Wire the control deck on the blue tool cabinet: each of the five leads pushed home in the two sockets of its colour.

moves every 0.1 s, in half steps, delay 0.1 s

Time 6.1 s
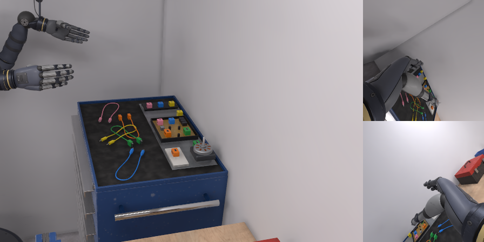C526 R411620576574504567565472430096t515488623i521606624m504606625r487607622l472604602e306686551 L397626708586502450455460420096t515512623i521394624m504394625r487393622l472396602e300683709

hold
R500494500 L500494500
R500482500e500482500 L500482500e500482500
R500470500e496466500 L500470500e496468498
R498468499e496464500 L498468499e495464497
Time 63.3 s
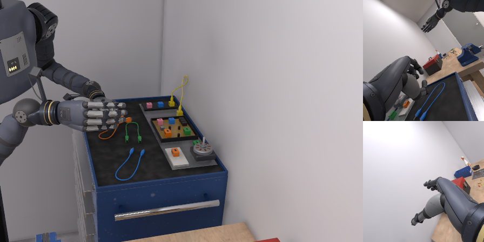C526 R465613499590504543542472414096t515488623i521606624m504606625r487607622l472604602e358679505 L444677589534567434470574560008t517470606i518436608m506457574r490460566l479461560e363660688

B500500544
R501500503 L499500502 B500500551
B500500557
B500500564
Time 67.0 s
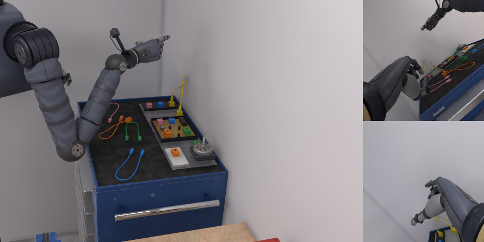C526 R480613644508504600596472494072t515488623i515605624m506544575r490540569l478538564e421679554 L392677670574567497433574503008t517470606i518436608m506457574r490460566l479461560e266660650

R504502502496486500500t500511501i500485501
R508506502490474501500t500511501i500485498
R503518495487464502500t500512500i500490494
R494532490485456503500t500509496i501488483
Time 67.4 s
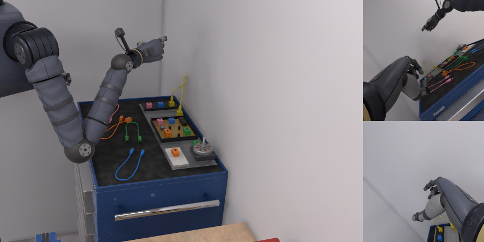C526 R480615645494509599596472508053t515499624i515589624m506544575r490540566l479539560e430675547 L392677670574567497433574503008t517470606i518436608m506457574r490460566l479461560e266660650

R491534488486456501500t500511489i501489485
R490532490487458500500t500512483i501490490
R489532494488462498500t501510486i501490497
R496528495489468499500t501511492i501489499e567372439
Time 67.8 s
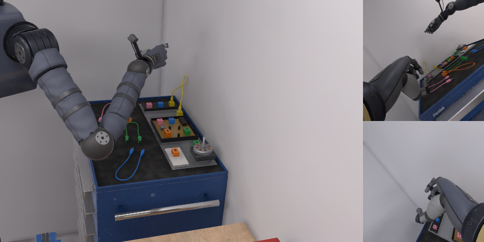C526 R477623642463520591587475541030t516514611i516575608m506544575r490540566l479539559e449655521 L392677670574567497433574504008t517470606i518436608m506457574r490460566l479461560e266660650

R500524496489476499500t501510498i501495500e537428477
R500520496492478498500t501508500i500501500e507498508
R495518497492474498500t500506498i501493497m500500498r500500499l500500499
R493526496489464494500t500499499i500498500m500499500r500501500l500499500
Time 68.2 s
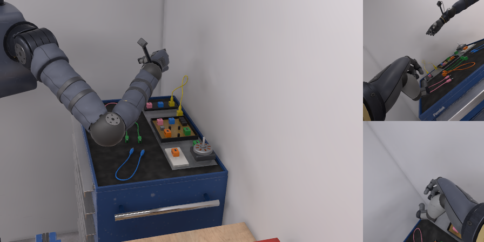C526 R476628641447527580577477559016t517525607i517568607m506544574r490540566l479539559e458639514 L392677670574567497433574503008t517470606i518436608m506457574r490460566l479461560e266660650

R493538496486454492500t500501500r500500501
R495544497485448490500t500501500i500500501m500500501r500500501
R495544497486446488500t501511496i502488495m500501498r500500498l500501498
R493544496487444486500t500501500i500499500m500501500r500501500l500501500
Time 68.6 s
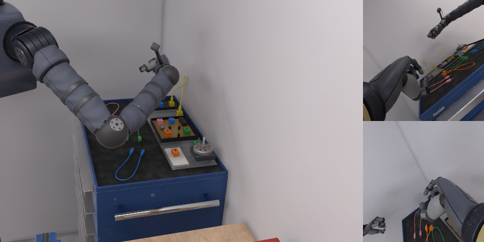C526 R474637639425538554551481584012t517527606i518564607m506543574r490540566l479539560e459647525 L392677670574567497433574503008t517470606i518436608m506457574r490460566l479461560e266660650

R491546495488444484500t500499501i499504501r500500501
R491546495491446484500i499507503r500500501
R494546494492446482500
R494546494493446480500
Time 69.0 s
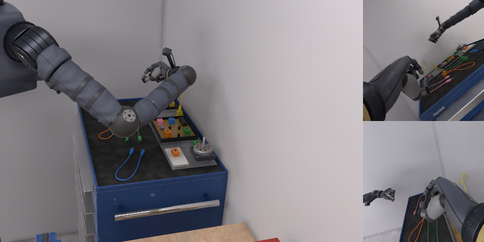C526 R472648637415550517510484598011t517529606i518565608m506544574r490540566l478539559e466647541 L392677670574567497433574503008t517470606i518436608m506457574r490460566l479461560e265660650

R493544496494446481500
R493544496499446481500
R493544496502446480500
R493546496502446480500e514470562
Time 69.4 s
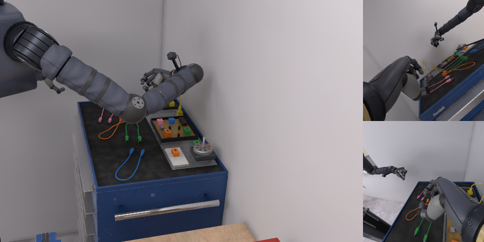C526 R471658634423562482467487594011t517528606i518565608m506544574r490540566l478539559e470644558 L392677670574567497433574503008t517470606i518436608m506457574r490460566l479461560e266660650

R491544495503446481500e519458553
R493544496506448481500e515458547
R493546496508448481500e511460547
R493546496510446482500e507464545
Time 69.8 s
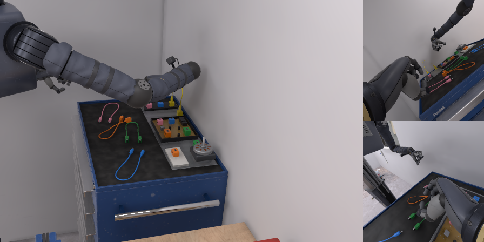C526 R470669632446572457431492572011t517528606i518565608m506544574r490540566l478539559e473636571 L392677670574567497433574503008t517470606i518436608m506457574r490460566l479461560e266660650

R491544495512446486500e505468541
R491544495514446487500e502474535
R494546494514446487500e497478530
R494544494515448490500e495488527
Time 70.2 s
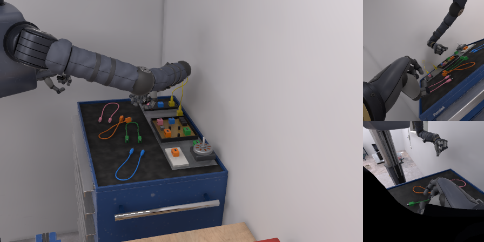C526 R470679631475581447407496538011t517528606i518565608m506544574r490540566l478539559e474629580 L392677670574567497433574503008t517470606i518436608m506457574r490460566l479461560e266660650

R493542496515452492500e494496519
R493538496515456494500e493502508
R493532496514462496500e495506504
R495530497511474497500e500498504
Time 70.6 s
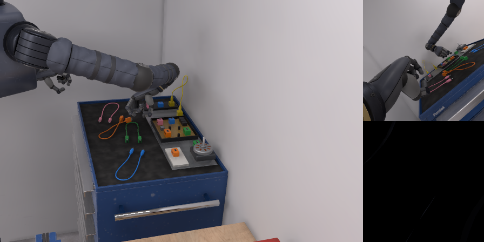C526 R470688630498587452400499502011t517528606i518565608m506544574r490540566l478539559e473628585 L392677670574567497433574503008t517470606i518436608m506457574r490460566l479461560e266660650

R497532496505488498500e499498506
R499524497
R499514497500498500500
R500506500
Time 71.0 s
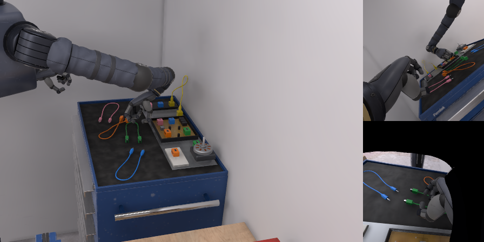C526 R469694630503589455400500493011t517528606i518565608m506544574r490540566l478539559e472628586 L392677670574567497433574503008t517470606i518436608m506457574r490460566l479461560e266660650

hold
R498502499
hold
R500500500
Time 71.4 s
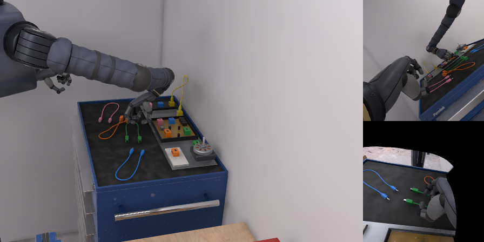C526 R469695629504589455400500493011t517528606i518565608m506544574r490540566l478539559e472629586 L392677670574567497433574503008t517470606i518436608m506457574r490460566l479461560e266660650

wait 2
R500518496500502500500
R503536490
R505546482500502500500
R506544476500504500500
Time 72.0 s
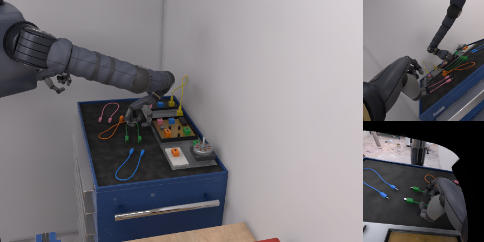C526 R469699628503589455400500494011t517528606i518565608m506544574r490540566l478539559e471631586 L392677670574567497433574503008t517470606i518436608m506457574r490460566l479461560e266660650

R505536469
R505522469
R505512473
R503504481
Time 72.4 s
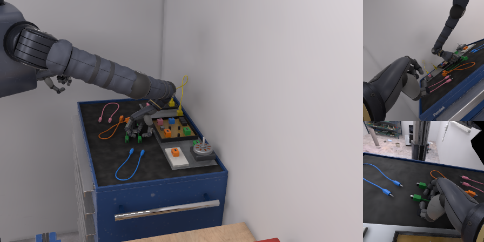C526 R471707622502589454400500495011t517528606i518565608m506544574r490540566l478539559e471634583 L392677670574567497433574503008t517470606i518436608m506457574r490460566l479461560e266660650

R501500489
R501500494
hold
hold
